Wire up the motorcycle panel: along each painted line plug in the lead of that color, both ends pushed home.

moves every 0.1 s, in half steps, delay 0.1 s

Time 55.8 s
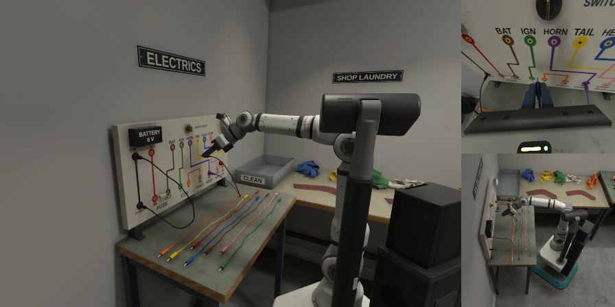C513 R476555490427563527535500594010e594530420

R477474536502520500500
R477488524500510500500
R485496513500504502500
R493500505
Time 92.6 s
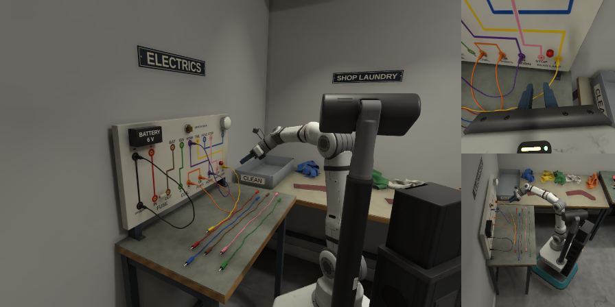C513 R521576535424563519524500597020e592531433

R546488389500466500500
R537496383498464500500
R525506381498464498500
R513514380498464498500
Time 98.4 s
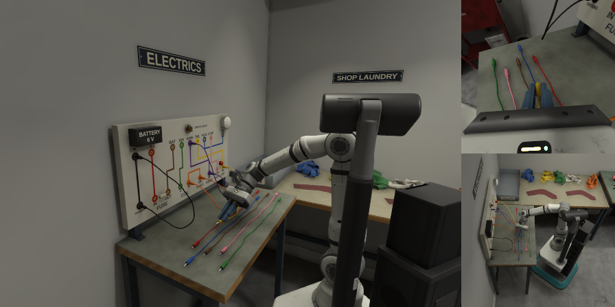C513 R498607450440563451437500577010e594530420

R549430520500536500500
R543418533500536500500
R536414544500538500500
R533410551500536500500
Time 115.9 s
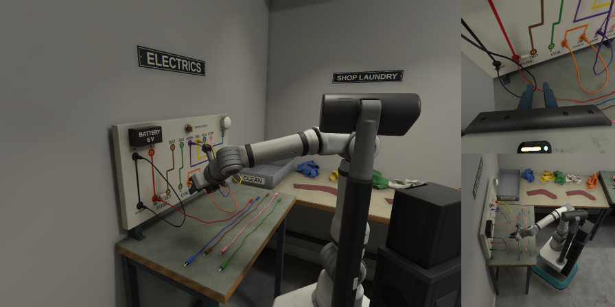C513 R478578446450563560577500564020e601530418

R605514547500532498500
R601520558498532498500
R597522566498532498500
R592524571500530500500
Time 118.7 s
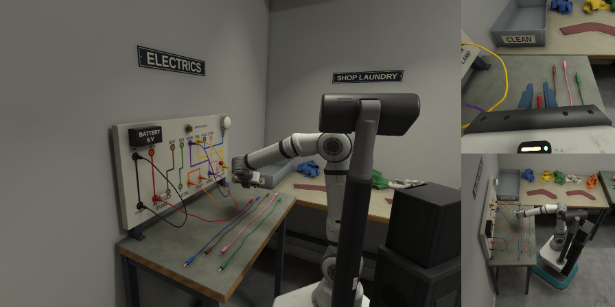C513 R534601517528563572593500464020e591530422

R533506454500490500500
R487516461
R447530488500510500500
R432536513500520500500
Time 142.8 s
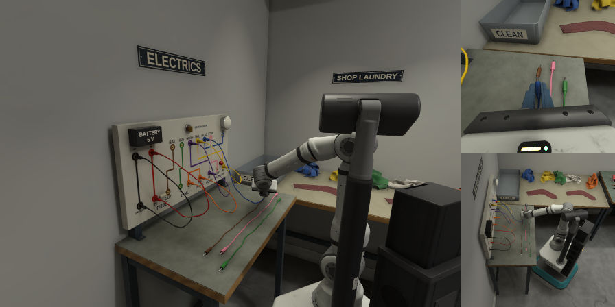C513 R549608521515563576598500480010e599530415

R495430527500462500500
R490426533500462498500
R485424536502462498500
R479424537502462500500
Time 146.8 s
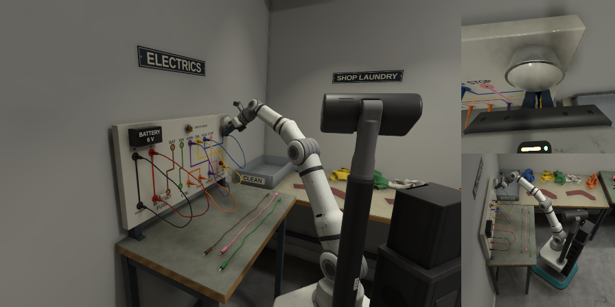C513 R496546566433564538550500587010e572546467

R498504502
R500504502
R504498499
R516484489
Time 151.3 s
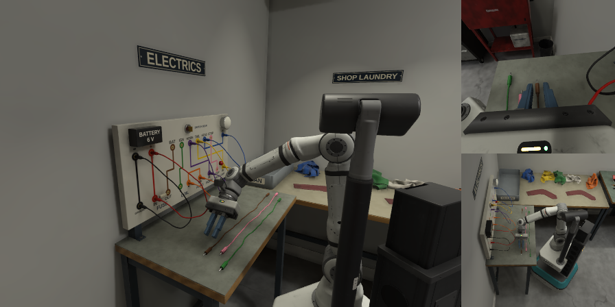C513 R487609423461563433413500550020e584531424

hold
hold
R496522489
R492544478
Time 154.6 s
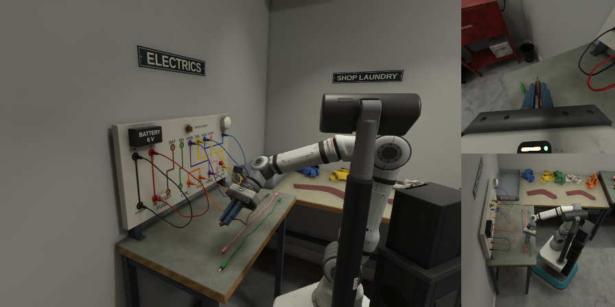C513 R498593422439563452438500578010e614532409

R496434571500538500500
R491438568500536500500
R485444558500536500500
R476452548500538500500
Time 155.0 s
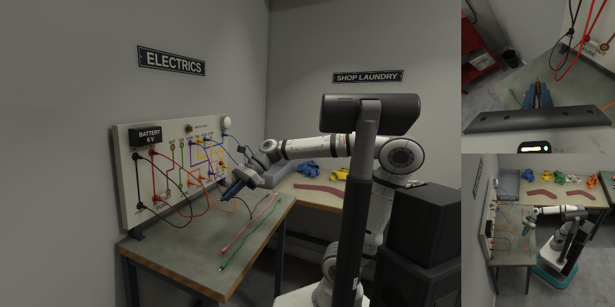C513 R498578438428563472464500593010e618534404

R472462537500538500500
R472470527502538500500
R474480519502538500500
R475484513500538502500
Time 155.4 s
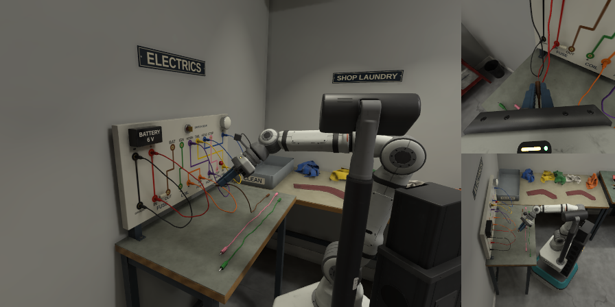C513 R492570446423564494492500600010e620534406

R480490508500538502500
R483494503500538500500
R488498500498538500500
R492500498498538500500
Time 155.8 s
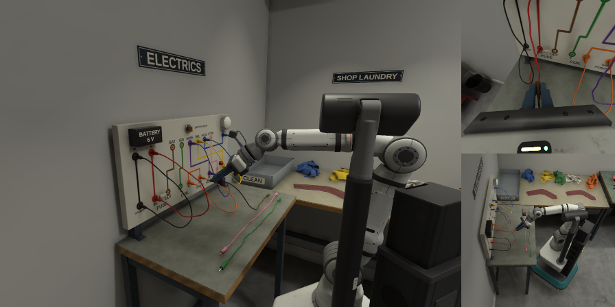C513 R489569447424563513516499599010e621534409

R496502499500538500500
R498502498500536502500
R500502498500528502500
R502500498500520500500
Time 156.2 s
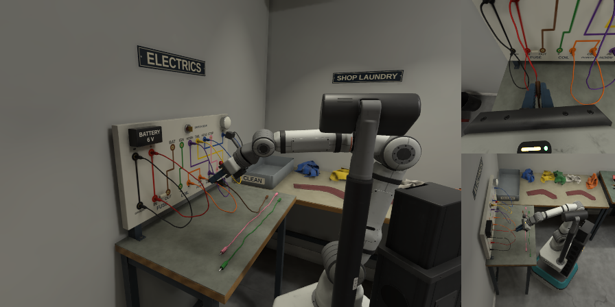C513 R487569446430563534544500590010e621533415

R502500500500510500500
R500500502500504500500
hold
hold
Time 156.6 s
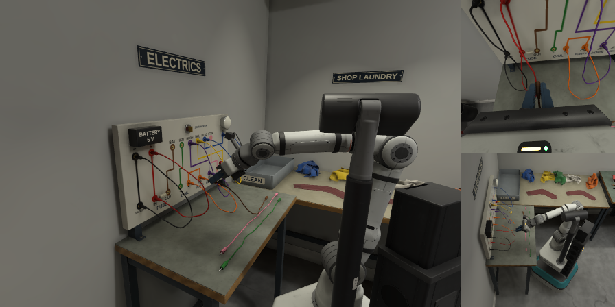C513 R488569447433563539550500587010e620533416

R488514518
R473526535
R453540552
R444546558
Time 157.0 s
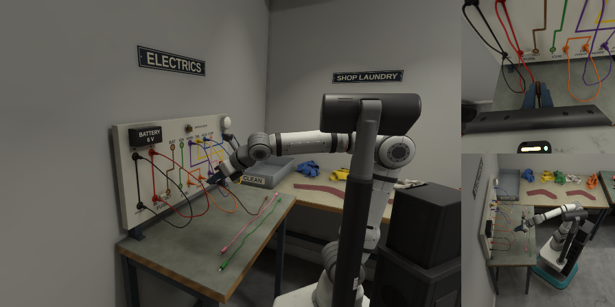C513 R484573451433563538550500587010e613532415

R436550559
R431552552
R429552549
R427552549
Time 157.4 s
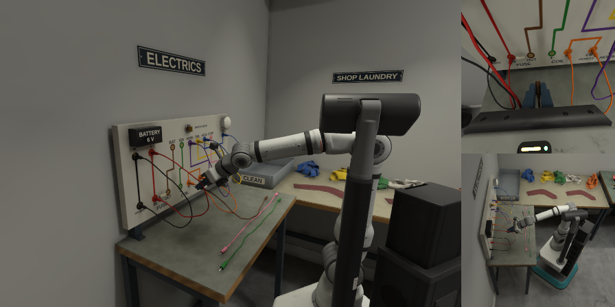C513 R470584463433563538550500587010e596530418

R428550545
R430548537
R443532509
R458516484
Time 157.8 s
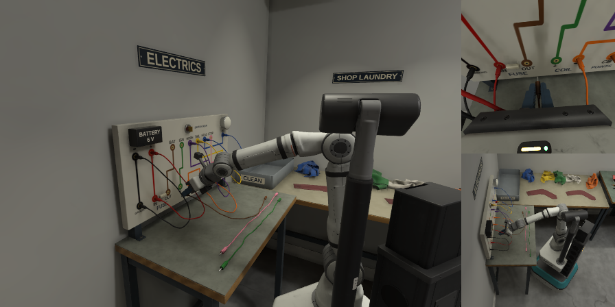C513 R455594472433564539550500587010e579532423

R477502473
R489500482
hold
R498500498
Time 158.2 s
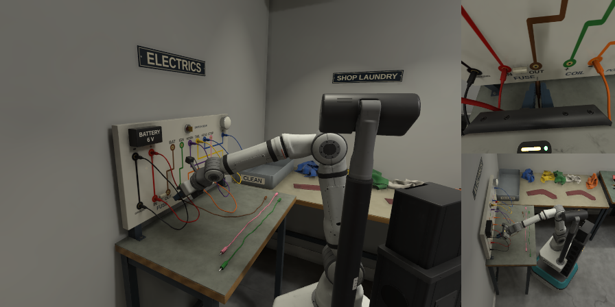C513 R450595468433563539550500587010e577532423

hold
hold
hold
R498486502
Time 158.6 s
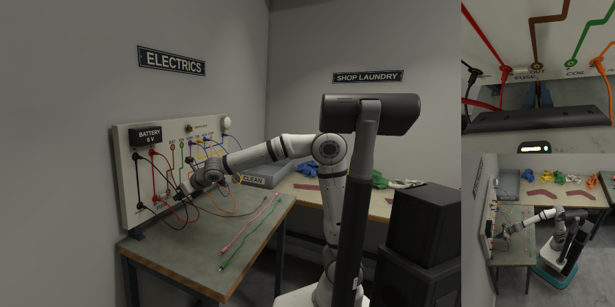C513 R450595468433563539550500587010e576532423

R493474503
R488478508
R484492511
R481498513
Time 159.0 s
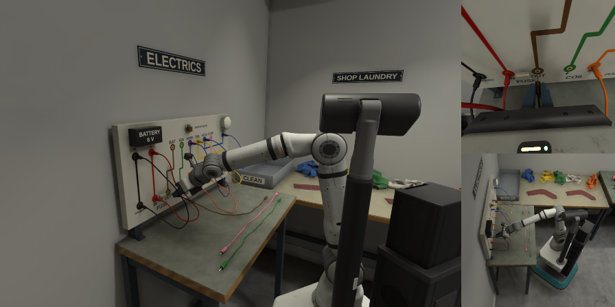C513 R448592469433563539550500587010e575533424

R480498510
R480500510
R479502512
R477502512
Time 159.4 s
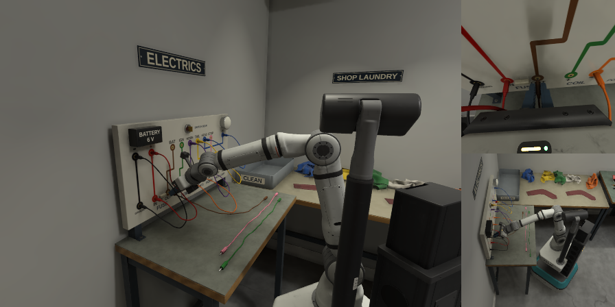C513 R445591471433563539550500587010e571534425

R475502512
R480504510
R482504509
hold
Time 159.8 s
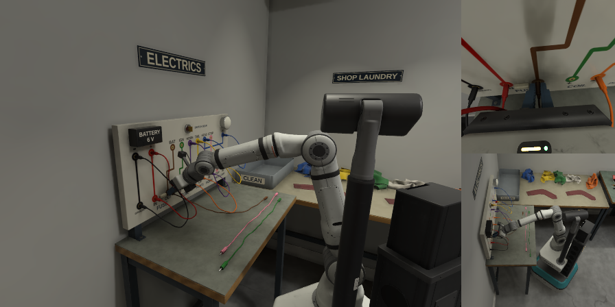C513 R443591472434564538550500587010e569534425

hold
R491504504501500504510
R498502500
R502502498
R506498491
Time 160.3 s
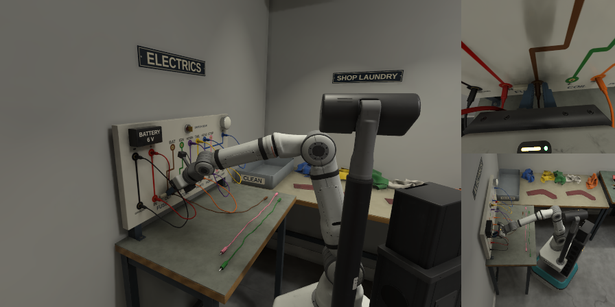C513 R443592473433563539550500586019e570534425

R517488485
R535476478500502500500
R563460469500510500500
R586456468500518500500
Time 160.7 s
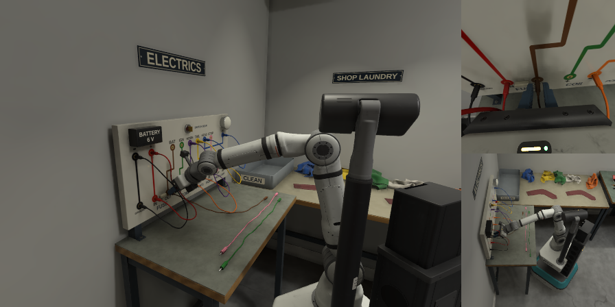C513 R448588470434563540552500585020e578532423

R598458466500526500500
R602466467500532500500
R606474470498536500500
R607480472498538500500
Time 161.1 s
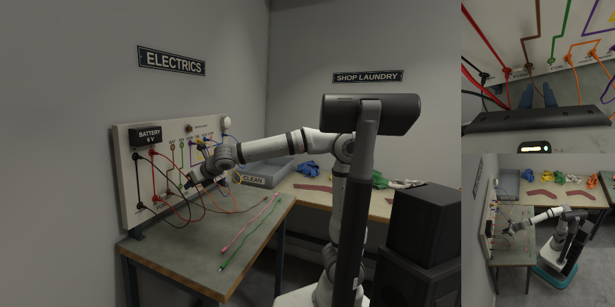C513 R466581463441563551565500576020e592530419

R610488481500540500500
R609496493500540498500
R610504509500538498500
R611512526498538500500
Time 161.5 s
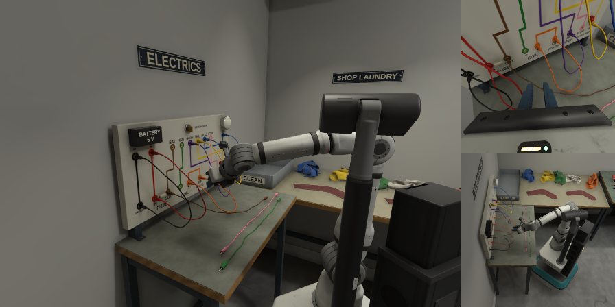C513 R492578459459563566585500552020e610531418

R608518541498538500500
R604522553500538498500
R596526563500538498500
R590528571500536500500
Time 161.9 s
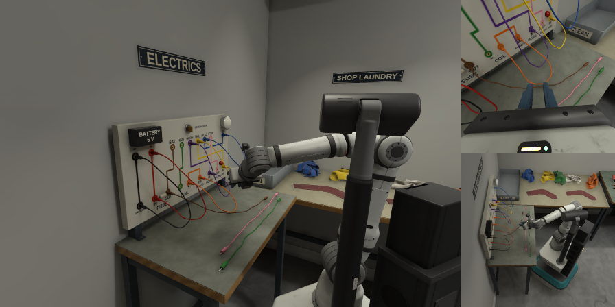C513 R514582468478563575596500528020e619533415

R583530577500534500500
R578532580500534498500
R575532584498534498500
R571532587498532500500
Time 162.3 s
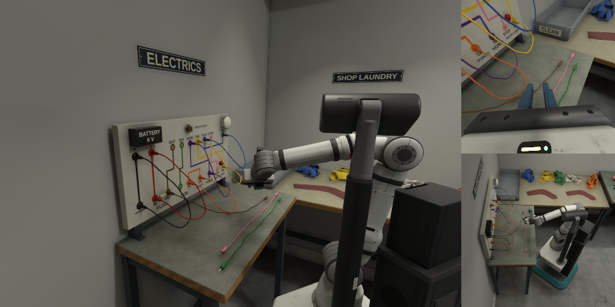C513 R531588484497563578600500504020e619533409

R566532590500532500500
R560534591500532498500
R553536594500534498500
R543534594500536500500
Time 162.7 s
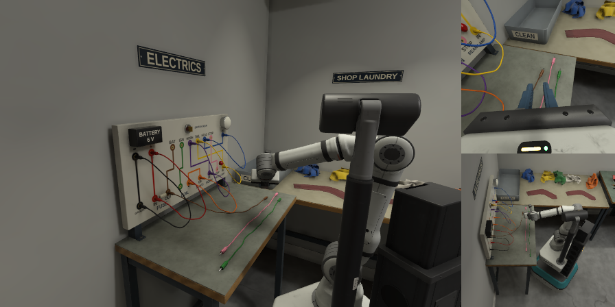C513 R545595503515563576598500480020e608531409

R518530585500538500500
R493526570500536500500
R477518546500528498500
R475508524502518498500
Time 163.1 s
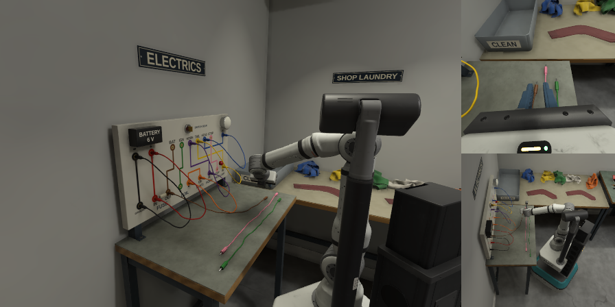C513 R547601519534564569590500456020e591530422

R484500507502508500500
hold
hold
R500500500500500500500
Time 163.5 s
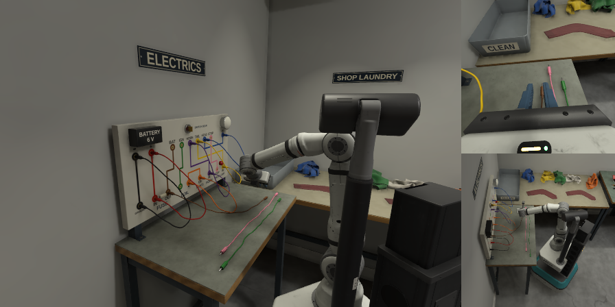C513 R545601521538563568587500451020e588531425

R502504502
R507522505500504500500
R512544511500508500500
R516562513500510500500
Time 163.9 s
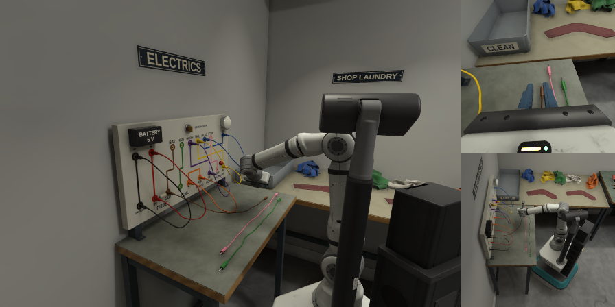C513 R546604522539563567586500449020e586531427

R516570511500510500500
R513560509500508500500
R507542505
R502524502500502500500
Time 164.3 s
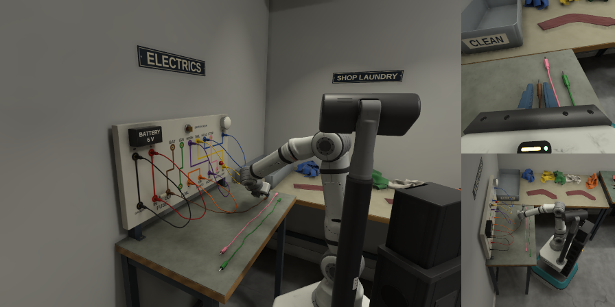C513 R549617524544563564583500444020e581532432

R500514500
hold
hold
R500504498498500500480
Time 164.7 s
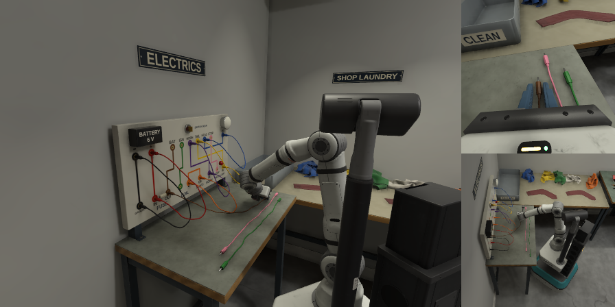C513 R549620524544563564582500443020e580533433

hold
hold
hold
hold
hold
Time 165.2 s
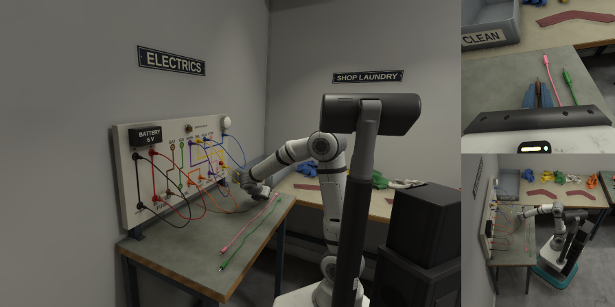C513 R549620524545562564582499443010e580533433

hold
hold
R500500500500500500500
hold
hold
hold
R500500500500500500511
R500502502
R498502502500500502500
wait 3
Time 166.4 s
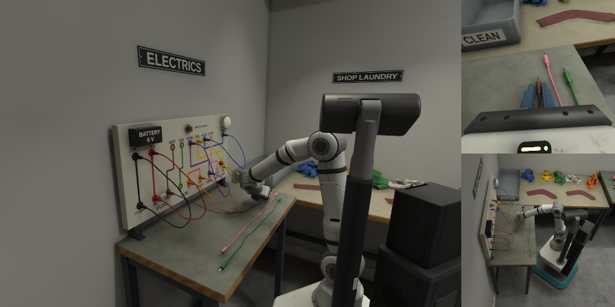C513 R548619524544563564582500443021e580533433

hold
hold
R502496498
R502484498
R501468496
